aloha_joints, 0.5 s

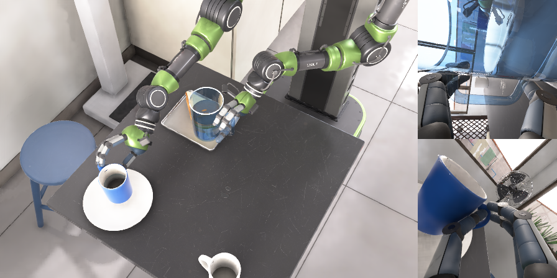R joints 5 37 44 39 -28 0, 895 -276 113, 98 -21 -1, -13 -61 78, 0, tips 0 -8 145, 12 8 146, -12 10 146. L joints -39 5 96 -20 -62 38, 616 -71 100, 98 -12 -13, -14 -10 -99, 84, tips 0 62 146, 12 -38 146, -12 -39 147. Torso joints 541. Camera 1285 346 1212, -46 -32 -83, -54 84 -2
[-0.675, 0.085, 1.674, -0.343, -1.080, 0.672, 0.67, 0.000, 0.062, 0.146, 0.012, -0.038, 0.146, -0.012, -0.039, 0.147, 0.084, 0.642, 0.765, 0.679, -0.491, 0.005, 0.00, 0.000, -0.008, 0.145, 0.012, 0.008, 0.146, -0.012, 0.010, 0.146, 0.541]

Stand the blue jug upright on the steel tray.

[-0.686, 0.080, 1.646, -0.344, -1.050, 0.699, 0.55, 0.000, 0.039, 0.148, 0.012, -0.025, 0.145, -0.012, -0.028, 0.147, 0.085, 0.639, 0.773, 0.686, -0.493, 0.004, 0.00, 0.000, 0.012, 0.134, 0.012, -0.008, 0.138, -0.012, -0.012, 0.134, 0.541]
